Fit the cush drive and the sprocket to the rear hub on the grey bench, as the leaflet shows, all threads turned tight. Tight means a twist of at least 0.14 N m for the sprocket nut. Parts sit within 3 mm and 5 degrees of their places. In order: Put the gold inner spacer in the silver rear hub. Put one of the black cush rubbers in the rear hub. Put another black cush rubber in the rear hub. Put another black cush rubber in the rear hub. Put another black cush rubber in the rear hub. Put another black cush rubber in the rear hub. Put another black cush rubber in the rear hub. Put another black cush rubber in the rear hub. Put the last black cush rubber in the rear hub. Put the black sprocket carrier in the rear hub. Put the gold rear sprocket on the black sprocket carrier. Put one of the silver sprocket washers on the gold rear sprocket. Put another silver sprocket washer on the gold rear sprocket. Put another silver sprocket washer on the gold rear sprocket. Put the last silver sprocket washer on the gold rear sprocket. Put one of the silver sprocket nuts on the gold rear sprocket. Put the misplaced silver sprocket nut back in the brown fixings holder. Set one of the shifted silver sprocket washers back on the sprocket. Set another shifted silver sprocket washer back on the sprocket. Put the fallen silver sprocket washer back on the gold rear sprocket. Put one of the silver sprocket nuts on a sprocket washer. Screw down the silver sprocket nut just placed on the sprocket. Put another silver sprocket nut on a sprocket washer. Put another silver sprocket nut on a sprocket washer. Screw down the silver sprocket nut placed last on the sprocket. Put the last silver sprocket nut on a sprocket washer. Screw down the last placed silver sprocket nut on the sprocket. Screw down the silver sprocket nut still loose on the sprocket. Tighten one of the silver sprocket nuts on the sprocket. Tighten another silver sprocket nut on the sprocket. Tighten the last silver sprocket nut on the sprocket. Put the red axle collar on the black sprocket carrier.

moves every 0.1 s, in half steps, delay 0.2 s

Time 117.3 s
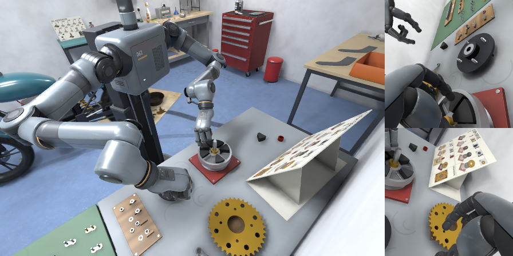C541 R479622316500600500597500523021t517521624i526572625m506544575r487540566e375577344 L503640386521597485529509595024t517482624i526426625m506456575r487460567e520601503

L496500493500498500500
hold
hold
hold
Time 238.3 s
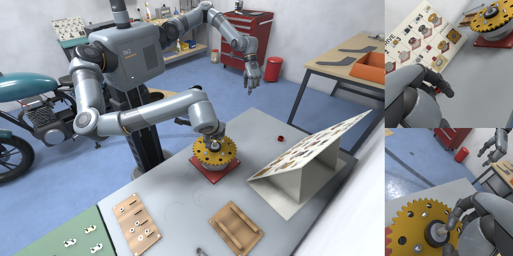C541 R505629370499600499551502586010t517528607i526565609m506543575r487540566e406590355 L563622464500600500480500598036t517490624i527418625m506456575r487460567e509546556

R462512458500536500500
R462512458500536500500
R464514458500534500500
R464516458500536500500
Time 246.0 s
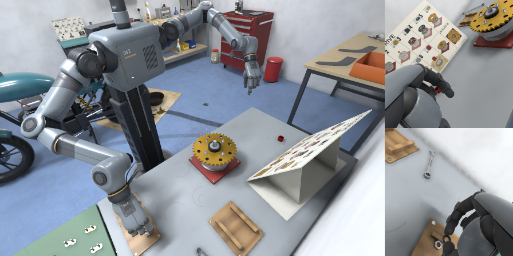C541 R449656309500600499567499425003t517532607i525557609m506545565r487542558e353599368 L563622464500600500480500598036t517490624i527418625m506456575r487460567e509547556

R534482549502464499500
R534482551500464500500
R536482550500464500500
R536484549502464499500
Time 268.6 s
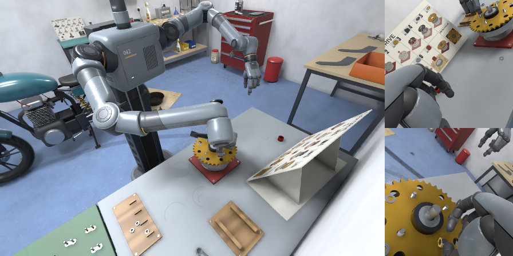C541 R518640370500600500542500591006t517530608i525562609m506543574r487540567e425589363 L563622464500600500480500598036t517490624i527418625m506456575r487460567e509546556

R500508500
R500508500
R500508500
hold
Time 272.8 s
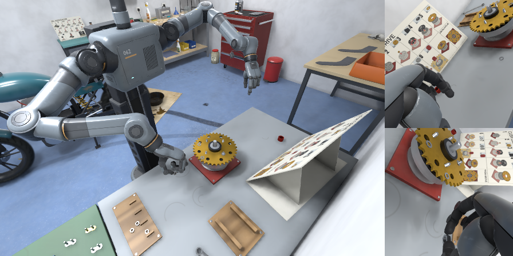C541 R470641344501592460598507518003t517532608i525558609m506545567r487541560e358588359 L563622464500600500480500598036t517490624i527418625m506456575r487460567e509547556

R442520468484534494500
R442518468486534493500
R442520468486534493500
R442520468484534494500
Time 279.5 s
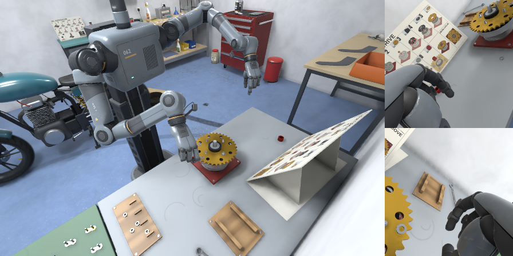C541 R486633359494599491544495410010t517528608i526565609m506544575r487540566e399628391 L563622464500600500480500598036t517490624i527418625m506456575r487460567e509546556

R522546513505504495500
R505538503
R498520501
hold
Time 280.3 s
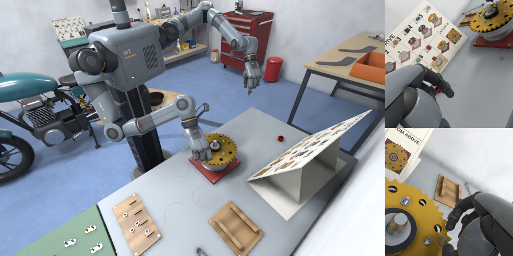C541 R497642365500600500539500408010t517528608i526565609m506544575r487540566e404629396 L563622464500600500480500598036t517490624i527418625m506456575r487460567e509546556

R499510498
R499508498
R500506500
R498508501
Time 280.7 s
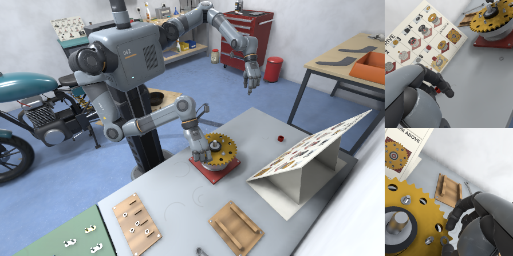C541 R497643365500600500539500408010t517528608i526565609m506544575r487540566e404629396 L563622464500600500480500598036t517490624i527418625m506456575r487460567e509546556

R498508501
R500506500
R500506500
hold
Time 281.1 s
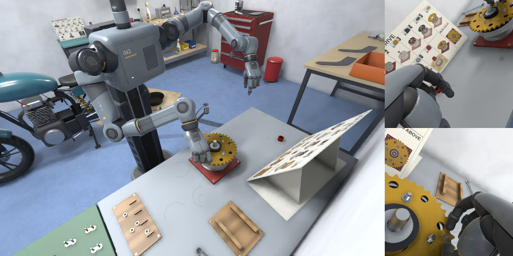C541 R497645365500600500539500408010t517528608i526565609m506544575r487540566e403629397 L563622464500600500480500598036t517490624i527418625m506456575r487460567e509546556

Rt501500500
R500500500t501499500
hold
hold
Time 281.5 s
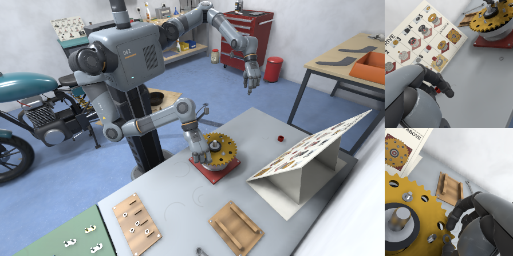C541 R497645365500600500539500408009t517528607i526565609m506544575r487540566e403629397 L563622464500600500480500598036t517490624i527418625m506456575r487460567e509546556

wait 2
Rt500500501
Rt500504501i500495500
hold
R500502500i500495500
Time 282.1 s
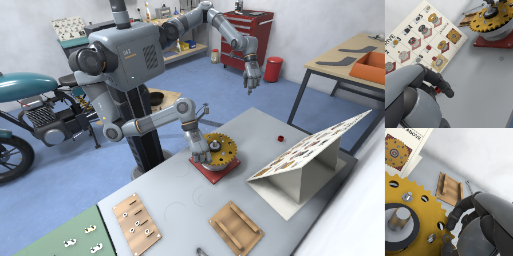C541 R497645365500600500539500408010t518528607i526565609m506544575r487540566e403629397 L563622464500600500480500598036t517490624i527418625m506456575r487460567e509547556

Rt500502500i500495500
Ri500495500
Rt499501500i499495500
Rt500499500i500499500
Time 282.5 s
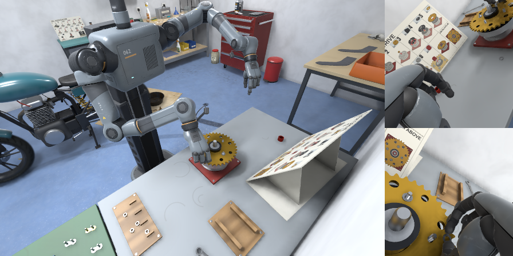C541 R497645365500600500539500408002t518532608i525558609m506544575r487540566e403629397 L563622464500600500480500598036t517490624i527418625m506456575r487460567e509546556

R500504500t500502499i500498498m500500499r500500499
R500504500t501503498i500497497m500500497r500500497
R500502500t501505499i500496498
Rt500504499m500500497r500500497
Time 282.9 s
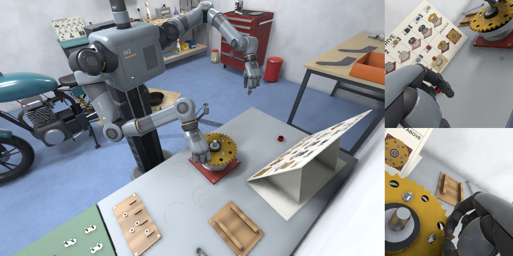C541 R497645365500600500539500408002t518531607i525557609m506544574r487540566e403629397 L563622464500600500480500598036t517490624i527418625m506456575r487460567e509546556

Rm500500497r500500497
hold
Ri500495498m500500497r500500497
hold
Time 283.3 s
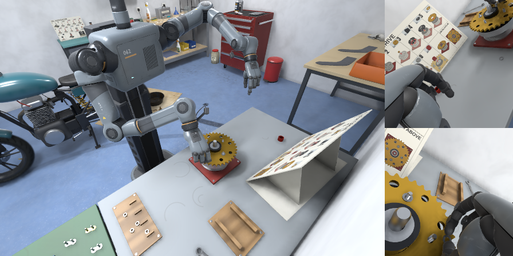C541 R497645365500600500539500408002t517532607i525557609m506544570r487540562e403629397 L563622464500600500480500598036t517490624i527418625m506456575r487460567e509546556

R500496500m500500497r500501498
R500486500e501494487
R500472500500498500500e505492480
R500456500500494500500t501505498m500501498r500501499
R503454503500486500500
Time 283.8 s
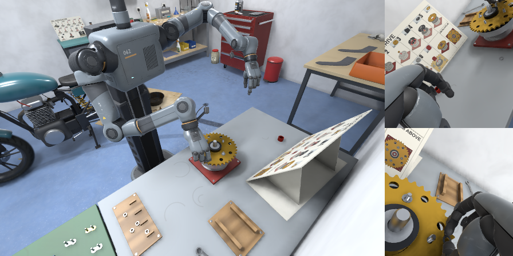C541 R497644365500600500539500408002t517531608i525556609m506544567r487541559e403629396 L563622464500600500480500598036t517490624i527418625m506456575r487460567e509546556

R508466508500476500500
R508482508500470500500
R508492508500468500500
R508498508500468500500
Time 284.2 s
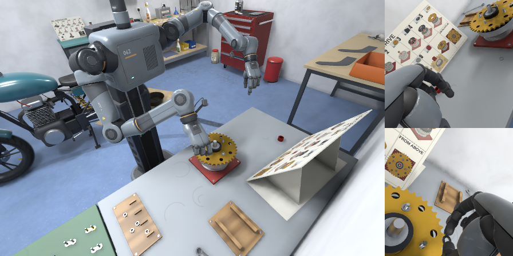C541 R498635366500600500551500414003t517531608i525556610m506545565r487542558e404627392 L563622464500600500480500598036t517490624i527418625m506456575r487460567e509547556

R508502508500468500500
R508506508500470500500
R508510508502472499500
R506518507502476499500
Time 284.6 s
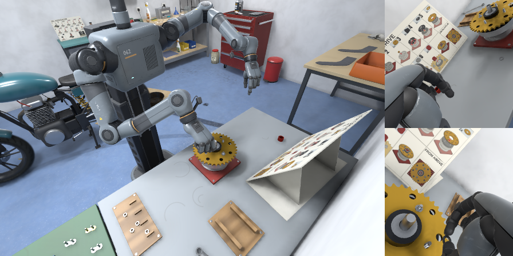C541 R500635368500600499568500427003t517531608i525556610m506545565r487542558e402627390 L563622464500600500480500598036t517490624i527418625m506456575r487460567e509547556

R503524503500486500500
R502522501500494500500
hold
hold
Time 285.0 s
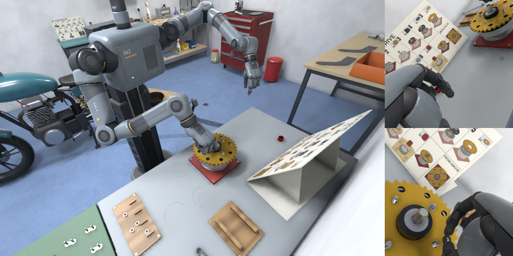C541 R501638369500600500580500440003t517531608i525556610m506545565r487542558e399627389 L563622464500600500480500598036t517490624i527418625m506456575r487460567e509547556

R500500500500500500500
hold
R501502502498500501500
R501506504496500501500
R501508504494500502500
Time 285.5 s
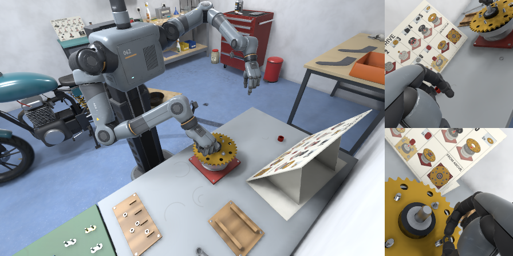C541 R501640370500600500581500441003t517531608i525556610m506545565r487542558e399627389 L563622464500600500480500598036t517490624i527418625m506456575r487460567e509547556

R501510504
R501512502498500501500
R500512500
R499510498
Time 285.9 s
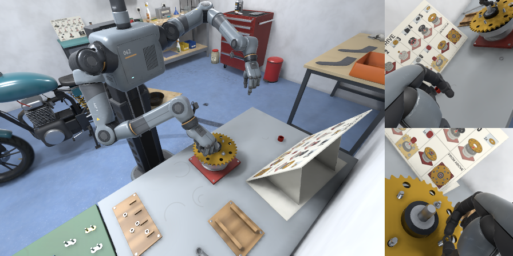C541 R502641370499600497581499441003t517531608i525556609m506545565r487542558e399627389 L563622464500600500480500598036t517490624i527418625m506456575r487460567e509547556

R500506500
hold
hold
Rt501504499
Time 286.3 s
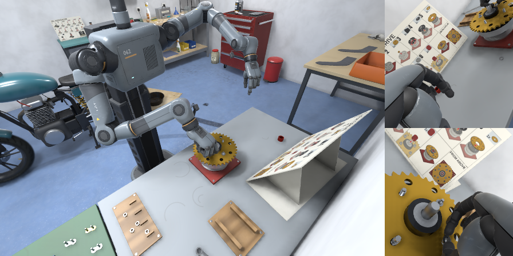C541 R502643370499600497581499441003t517531608i525556609m506545565r487542558e398627389 L563622464500600500480500598036t517490624i527418625m506456575r487460567e509547556

Rt501502499i500498499
Rt500499500i500501500
hold
Rt500498500i500502500
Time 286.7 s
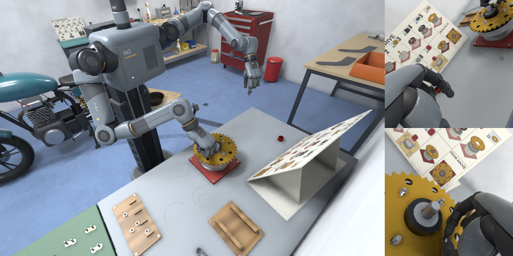C541 R502644370499600497581499441003t518531608i525556609m506545565r487542558e398627389 L563622464500600500480500598036t517490624i527418625m506456575r487460567e509547556

Rt500495500i501507500m500499503r500499502
Rt500498500m500500505r500499505
Rm500500506r500499506
Rt500502500m500500506r500499505
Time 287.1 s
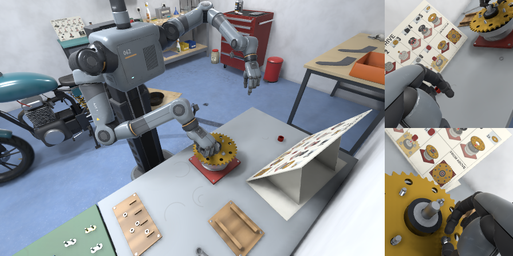C541 R502644370499600497581499441009t517528608i525562609m506544568r487541560e398627389 L563622464500600500480500598036t517490624i527418625m506456575r487460567e509547556

Rm500499505r500500504
hold
Rm500500502
hold
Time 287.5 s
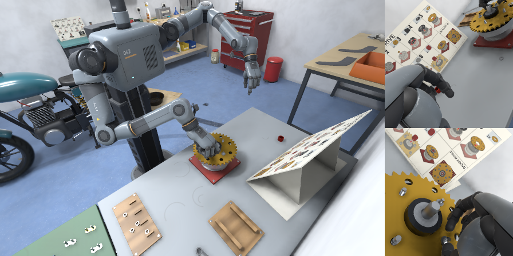C541 R502644370499600497581499441008t518529608i525564609m506544574r487540566e398627389 L563622464500600500480500598036t517490624i527418625m506456575r487460567e509547556

Rt500499500i500501500
R500482500t500498500
R500458500
R497434503500504500500e521488486
R494416510500508500500
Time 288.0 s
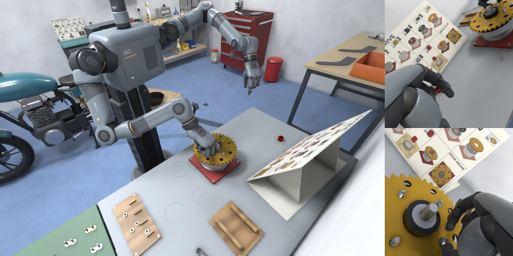C541 R502641370499600497581499441009t517529608i526564609m506544575r487541566e399627389 L563622464500600500480500598036t517490624i527418625m506456575r487460567e509547556

R487434520502518499500
R482468532502530499500
R479500539502534499500
R478520541504536499500
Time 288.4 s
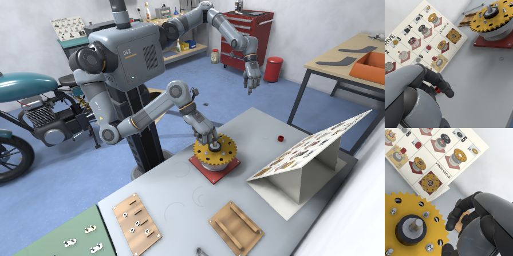C541 R500627373500600497574499433010t517528608i526565609m506544575r487541566e404625388 L563622464500600500480500598036t517490624i527418625m506456575r487460567e509546556

R479542537504534499500
R481560530502528499500
R489562520500518500500
R494552508
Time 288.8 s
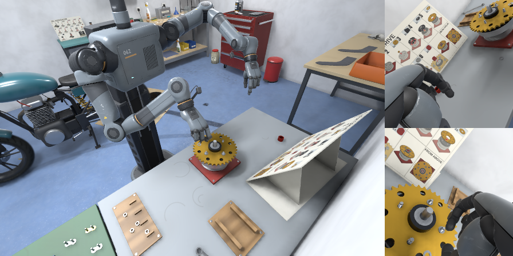C541 R495633382500600500554500416010t517528608i526565609m506544575r487541566e404629396 L563622464500600500480500598036t517490624i527418625m506456575r487460567e509546556

R499534502
hold
hold
hold
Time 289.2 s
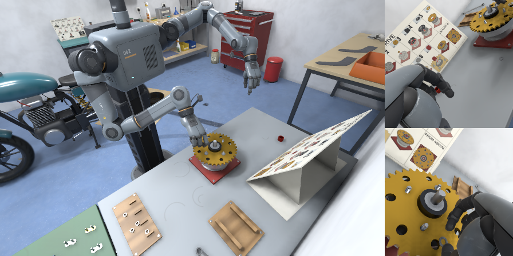C541 R494642384500600500549500413010t517528608i526565609m506544575r487541566e400631400 L563622464500600500480500598036t517490624i527418625m506456575r487460567e509546556

R499500498
R499504498e498498492
R499510498
R499512498
R500510500
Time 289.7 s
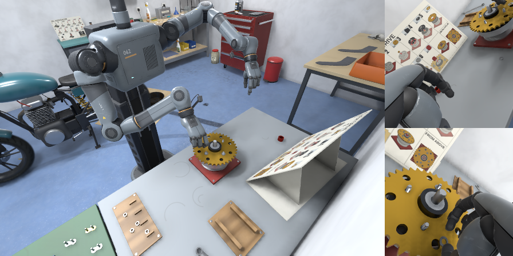C541 R494643383500600499550500413010t517528608i526565609m506544575r487541566e399631399 L563622464500600500480500598036t517490624i527418625m506456575r487460567e509546556

R500510500
R500508500
R500500500
hold
